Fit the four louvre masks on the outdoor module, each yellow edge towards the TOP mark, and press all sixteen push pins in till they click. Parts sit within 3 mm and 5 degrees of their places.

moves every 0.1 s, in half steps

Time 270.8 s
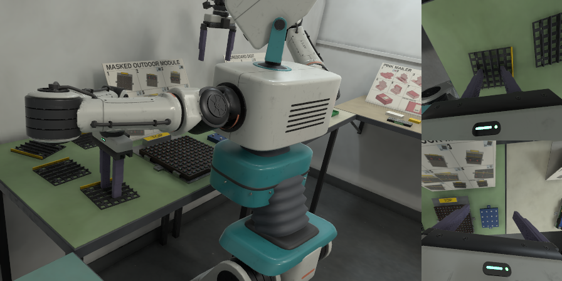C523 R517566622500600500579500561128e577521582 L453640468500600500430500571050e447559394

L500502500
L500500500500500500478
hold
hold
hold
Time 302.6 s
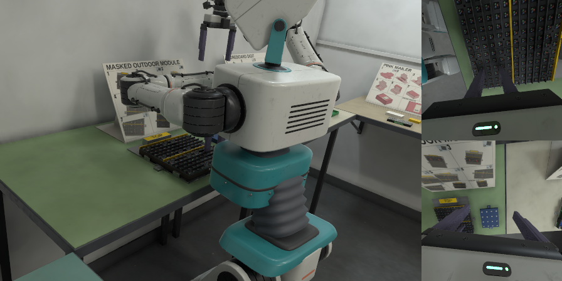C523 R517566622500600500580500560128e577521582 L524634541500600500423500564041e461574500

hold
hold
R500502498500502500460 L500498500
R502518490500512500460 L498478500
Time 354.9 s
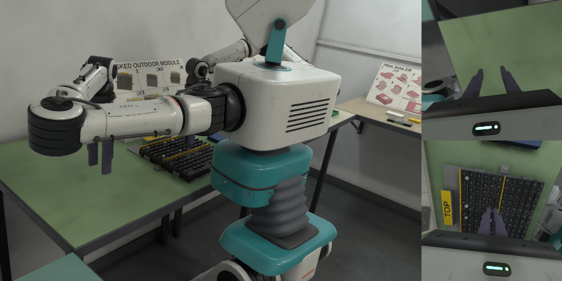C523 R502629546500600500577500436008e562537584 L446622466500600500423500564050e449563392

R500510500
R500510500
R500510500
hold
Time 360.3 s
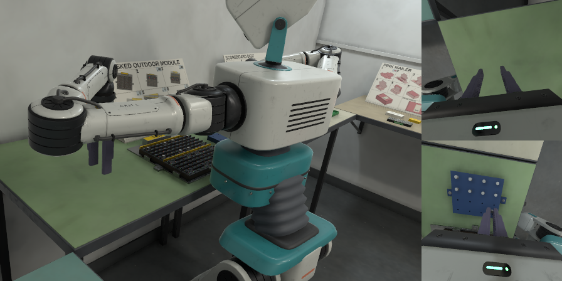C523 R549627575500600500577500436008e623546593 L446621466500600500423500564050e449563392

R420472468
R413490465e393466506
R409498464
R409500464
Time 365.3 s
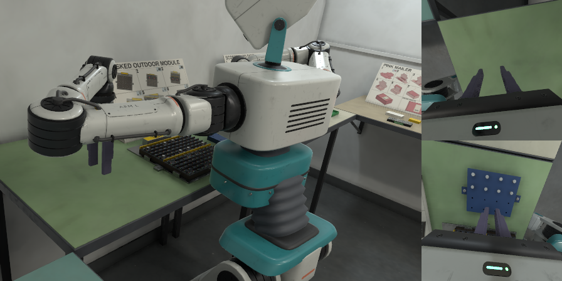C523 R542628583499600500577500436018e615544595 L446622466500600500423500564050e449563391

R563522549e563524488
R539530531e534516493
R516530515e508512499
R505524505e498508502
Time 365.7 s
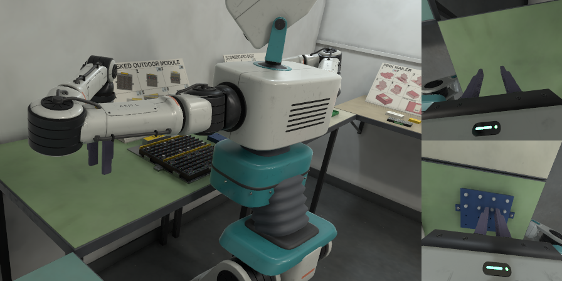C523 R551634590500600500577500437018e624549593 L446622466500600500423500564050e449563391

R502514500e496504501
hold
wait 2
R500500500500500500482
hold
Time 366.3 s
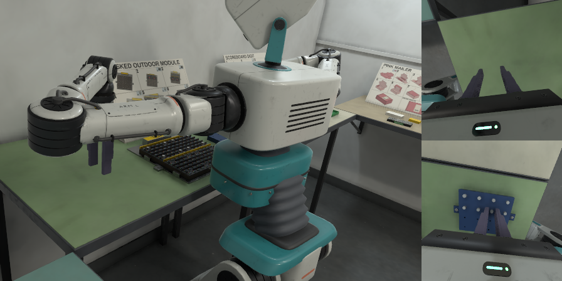C523 R551635590500600500577500436018e624549593 L446622466500600500423500564050e449563392

hold
hold
hold
hold
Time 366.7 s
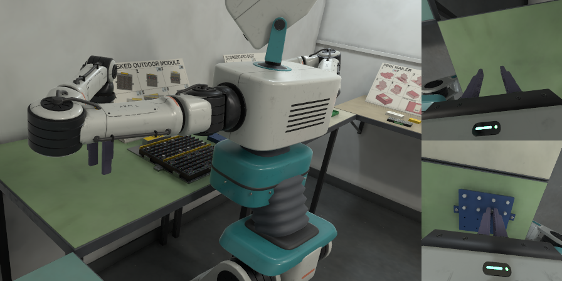C523 R551635590500600500577500436008e624549593 L446622466500600500423500564050e449563392

R498488500
R498464500
R485450483
R463452453
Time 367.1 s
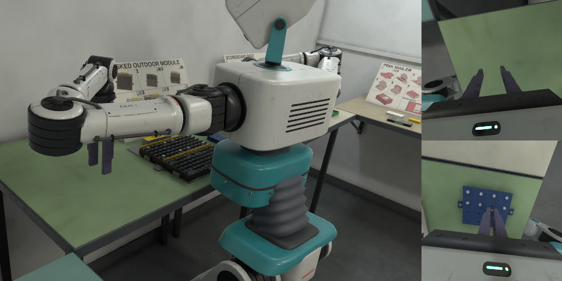C523 R549628587500600500577500436008e624547593 L446621466500600500423500564050e449563392

R445466432e434460509
R434482422e415460508
R433496418e406470504
R433502418e403478500
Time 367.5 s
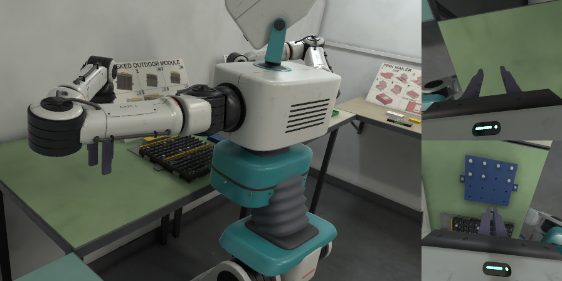C523 R535624570501600501577500436008e605539594 L446622466500600500423500564050e449563392

R430500419e402480494
R430500419e401484487
R431500417e400486479
R430500419e401488471
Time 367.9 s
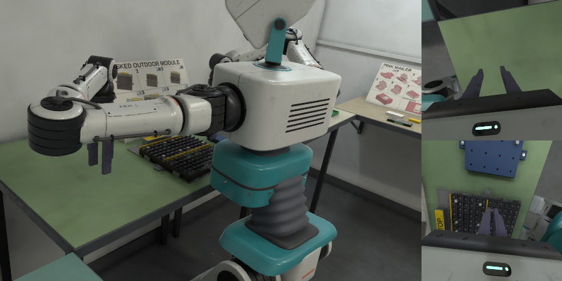C523 R519624552501600501577500436008e582535591 L446622466500600500423500564050e449563392

R431500417
R433500418
R432500420
R432500420
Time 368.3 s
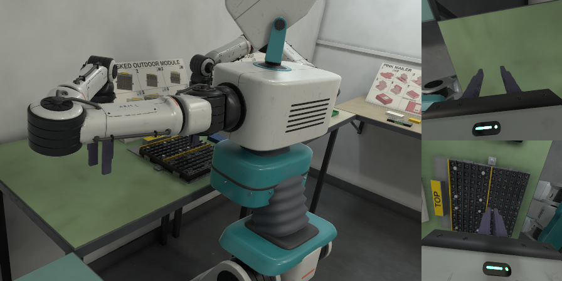C523 R504624533501600500577499436008e560534582 L446622466500600500423500564050e449563392

R434502422
R436504424e429504439
R446508438
R464514459
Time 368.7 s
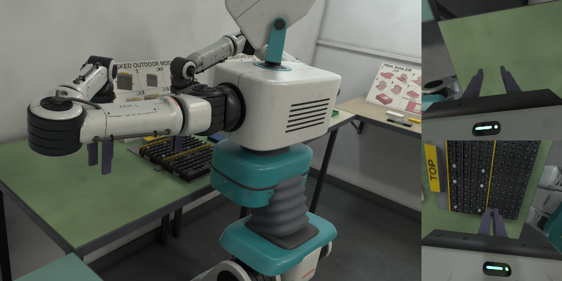C523 R492626518501600500577499436008e544536568 L446622466500600500423500564050e449563392

R481516479
R493514493
R498510500
hold
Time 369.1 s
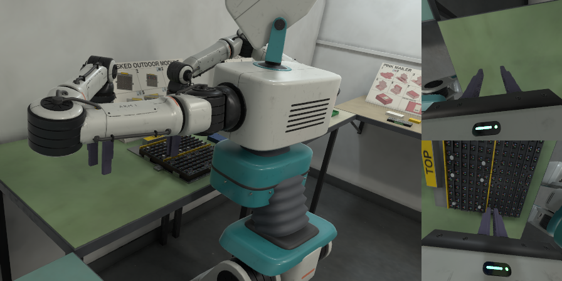C523 R490628516500600500577500436008e541538566 L446622466500600500423500564050e449563392

hold
hold
R502504500
R502506500
R500508500
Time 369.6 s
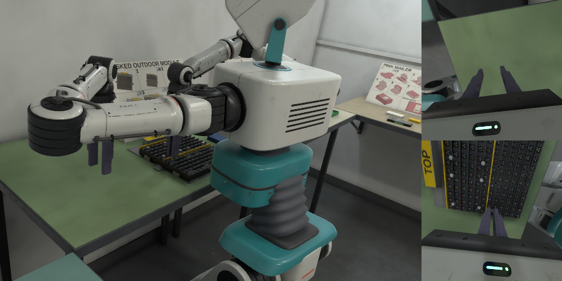C523 R490629516500600500577500436008e541538566 L446622466500600500423500564050e449563392

R500510500
R500510502
R500510502
R500506500
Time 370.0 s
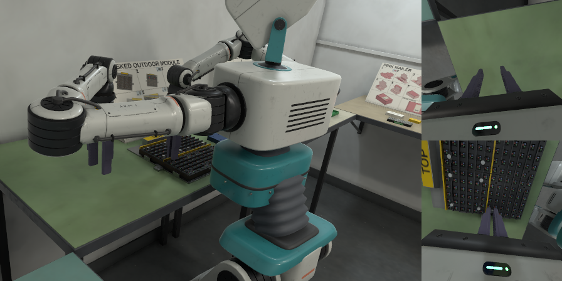C523 R490631517500600500577500436008e541539566 L446622466500600500423500564050e449563391

hold
hold
R500508500
R502512500
R502516500
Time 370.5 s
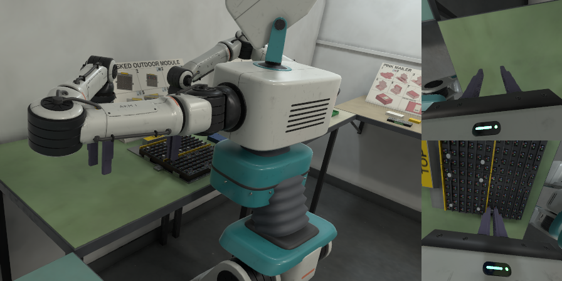C523 R490632517500600500577500436008e541540566 L446622466500600500423500564050e449563392

R502518500
R502520500
R502518500
R502518500500500500500
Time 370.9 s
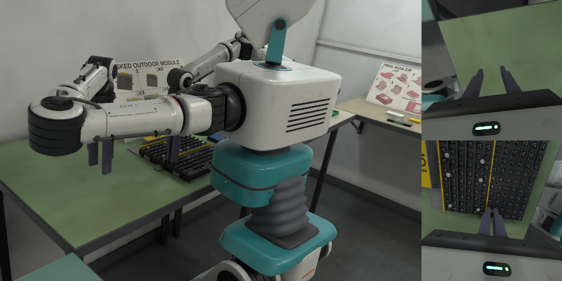C523 R490633517500600500577500436008e540540566 L446622466500600500423500564050e449563392

R502516500
R502506500
R502500500500500498510
R502498500500500498504
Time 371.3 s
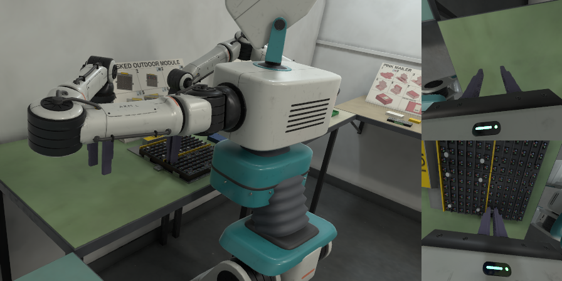C523 R490634516500600500577500436008e540540566 L446622466500600500423500564050e449563391

hold
hold
hold
hold
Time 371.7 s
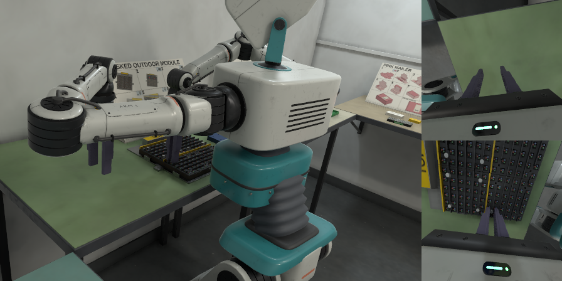C523 R491634517500600500577500436012e540540566 L446622466500600500423500564050e449563392

hold
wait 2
R507482509
R516468525500500500506
R534472550
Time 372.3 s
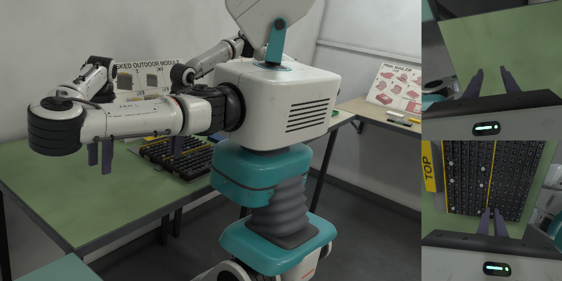C523 R493629520500600500577500436012e543538569 L446622466500600500423500564050e449563391

R550484573
R558492587
R558498587e580490556
R558500587
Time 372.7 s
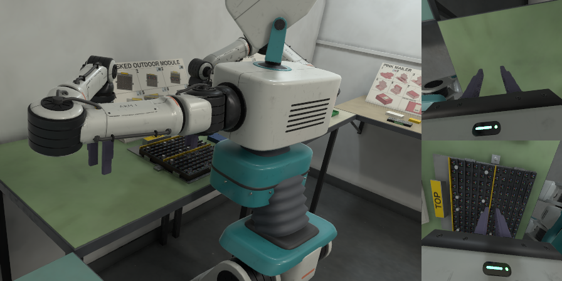C523 R506628539500600500577500436018e560536582 L446622466500600500423500564050e449563391

R558500587
R558500587
R558500587
R558500587e591506527
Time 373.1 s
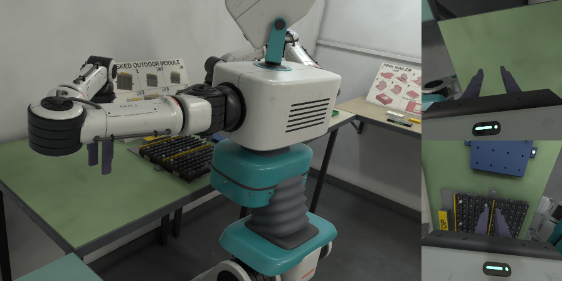C523 R519628559500600500577500436018e580537591 L446622466500600500423500564050e449563391

R558500587e590506519
R558500587e589512515
R558500587e587518511
R558500587e583516504
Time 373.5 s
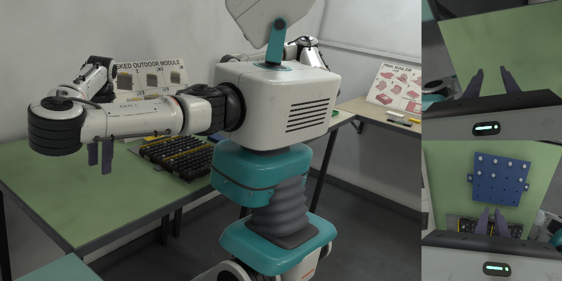C523 R532628578500600500577500436018e600540595 L446622466500600500423500564050e449563391

R559504585e579516499
R553512580e567518497
R547520573
R530528548
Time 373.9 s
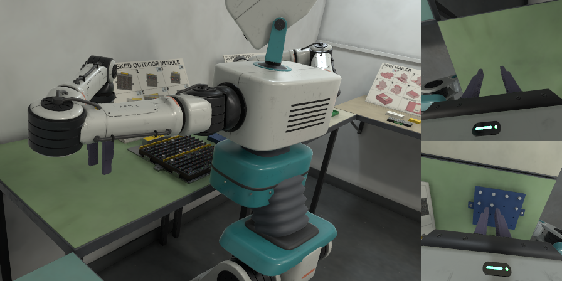C523 R543631595500600500577500436018e615545595 L446622466500600500423500564050e449563391

R515530521
R505524507
R500516500
hold
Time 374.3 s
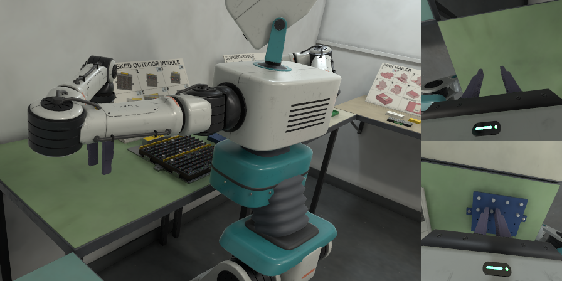C523 R544635596500600500577500436018e616547595 L446622466500600500423500564050e449563391

hold
R500500500
hold
R500500500500500500482
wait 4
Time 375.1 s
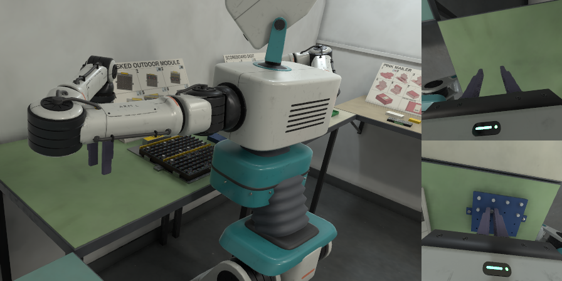C523 R544635596500600500577500436008e616547595 L446622466500600500423500564050e449563392

hold
R500496500
R500478500
R497458495
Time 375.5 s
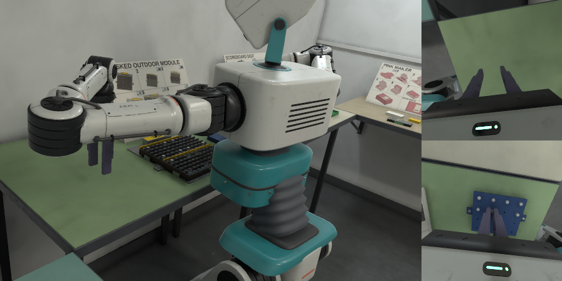C523 R544633596500600500577500436008e616547595 L446622466500600500423500564050e449563392

R481452470
R465456443
R453472427500500500500e449466500
R449488420
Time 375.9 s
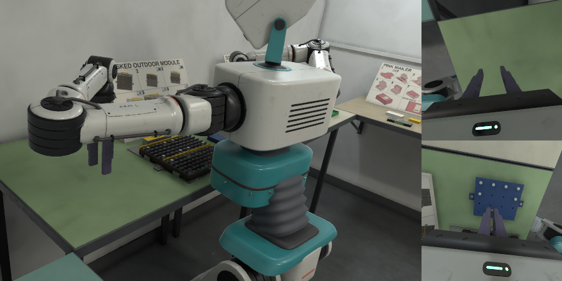C523 R537624586500600501577501436008e610541595 L446622466500600500423500564050e449563392

R447498416
R445500416
R445500416
R447500416e419484486
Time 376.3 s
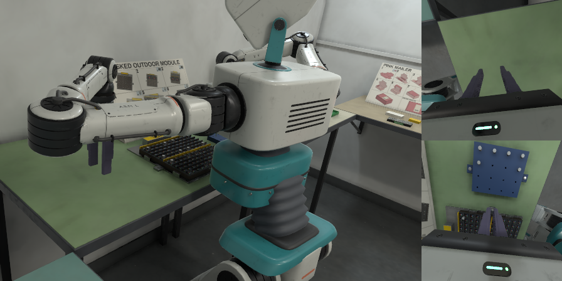C523 R525624567500600501577500436008e592537594 L446622466500600500423500564050e449563392

R447500416e416482480
R445500416e415484474
R445502416e416492470
R447500418e419494464
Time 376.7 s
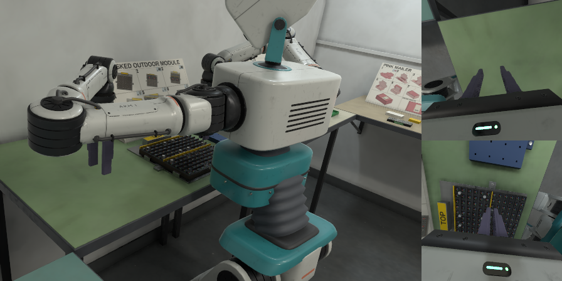C523 R513624548500600501577500436008e572533587 L446622466500600500423500564050e449563392

R452502423e425496461
R457506430e435500463
R468512452
R480516472
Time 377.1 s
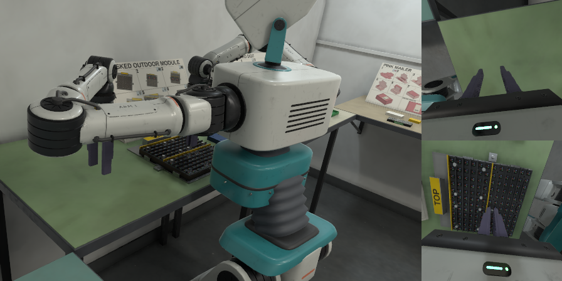C523 R504626533500600501577500436008e558533579 L446622466500600500423500564050e449563392

R492514488
R498510498
R502506502
hold
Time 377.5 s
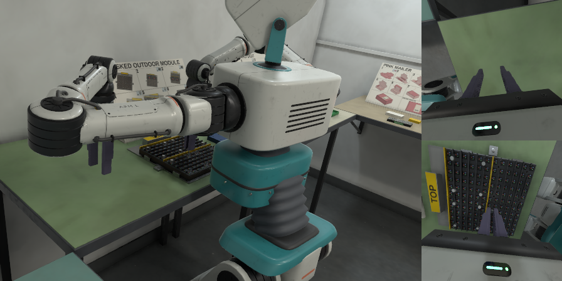C523 R503628532500600500577500436008e556535579 L446622466500600500423500564050e449563392

R500500500
hold
hold
R500504500
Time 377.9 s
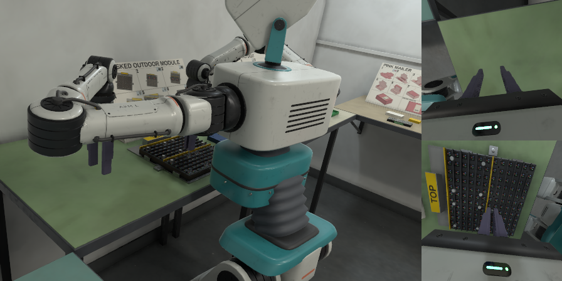C523 R503628532500600500577500436008e556535579 L446622466500600500423500564050e449563392

R500508500
R500510500
R500510500
R500510500
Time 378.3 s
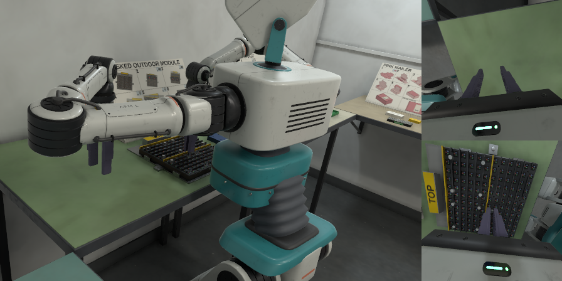C523 R503630532500600500577500436008e555536579 L446622466500600500423500564050e449563392

R500510500
hold
hold
hold
R500508500
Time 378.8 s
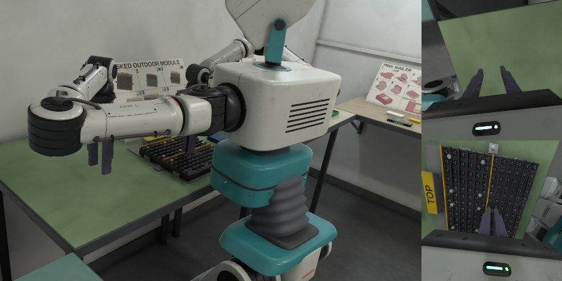C523 R503631532500600500577500436008e555536579 L446622466500600500423500564050e449563392

R500512500
R500516500
R500518500
R500520500
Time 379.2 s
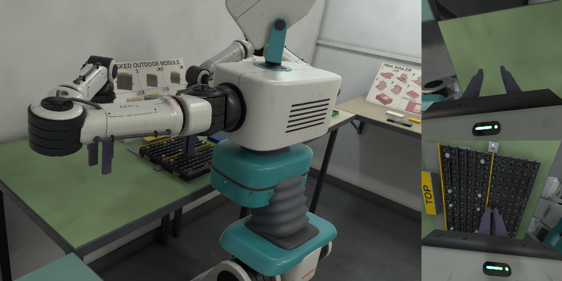C523 R503633532500600500577500436008e554537579 L446621466500600500423500564050e449563392

R500518502
hold
hold
R500506500
R502500500500500500510
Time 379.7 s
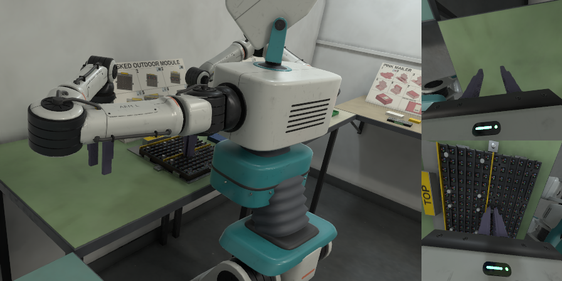C523 R503634532500600500577500436008e554538579 L446622466500600500423500564050e449563392

R502498500500500500504
hold
hold
hold
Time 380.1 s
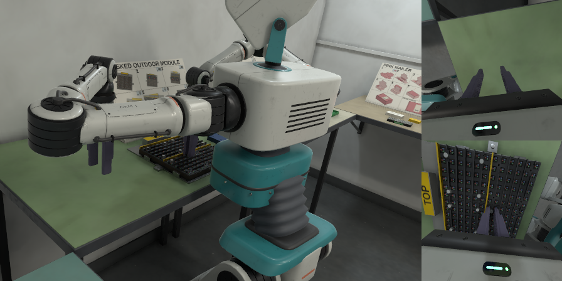C523 R503634532500600500577500436012e554538579 L446622466500600500423500564050e449563391

hold
hold
R507484507
R517468517500500500506
R539470535
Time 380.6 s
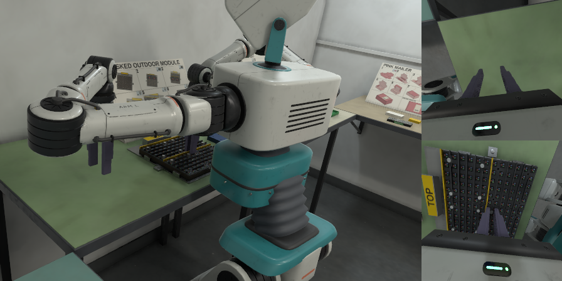C523 R505630534500600500577500436012e558536580 L446622466500600500423500564050e449563392

R560482553
R570494565e585490539
R572498567
R572500565
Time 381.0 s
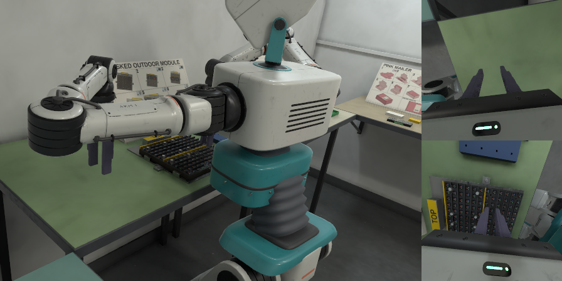C523 R519628547499600500577501436018e576534589 L446622466500600500423500564050e449563391

R572502565
R572500567
R572500567e604512511
R572500565e603514503
